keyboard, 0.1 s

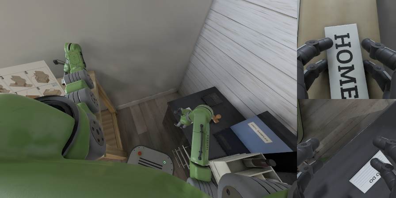R 218 665 262, -13 95 30, 29 -25 92, 75, tips 19 -46 147, 18 46 147, -18 46 147, -18 -46 146. L -616 557 545, -59 79 -19, -30 0 95, 40, tips 19 28 147, 18 -27 147, -18 -35 147, -18 32 148. Base. Head 17 57. Camera 1384, 0 84 54, 100 0 0

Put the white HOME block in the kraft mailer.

L> z2 middle 0 2 0 ring 0 -2 -1
